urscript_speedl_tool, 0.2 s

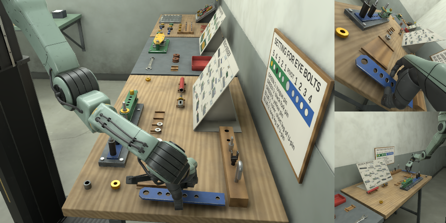R 36 606 556, 19 98 -3, 15 0 99, 20, tips 23 28 131, 26 80 131, 8 54 76, -13 50 68. Base. Camera 626, -1 50 86, 100 1 0

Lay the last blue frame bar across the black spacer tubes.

speedl(in_tool([-0.005, -0.001, -0.029, 0.00, 0.00, 0.00]), a=5)
rq_move(243)
set_thumb([0.000, 0.009, -0.008])
set_index([0.000, 0.000, 0.000])
set_middle([0.000, 0.000, 0.000])
set_ring([0.000, 0.000, 0.000])
set_base([0.000, 0.000, 0.00])
